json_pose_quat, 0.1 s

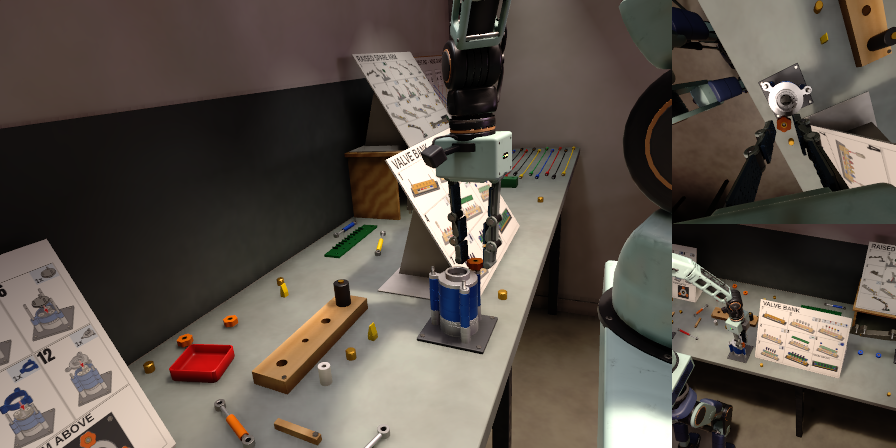R 271 -263 128, -1 1 -100, 98 -18 -1, 32. Base. Camera 112 389 411, 50 -80 -31, -86 -49 -12
{"arm": {"position": [0.271, -0.263, 0.128], "rotation": [0.006, -0.769, -0.640, 0.000], "gripper": 0.032}, "base": [0.000, 0.000, 0.000]}

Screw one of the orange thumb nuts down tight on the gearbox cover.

{"arm": {"position": [0.271, -0.264, 0.128], "rotation": [0.006, -0.772, -0.636, 0.000], "gripper": 0.009}}
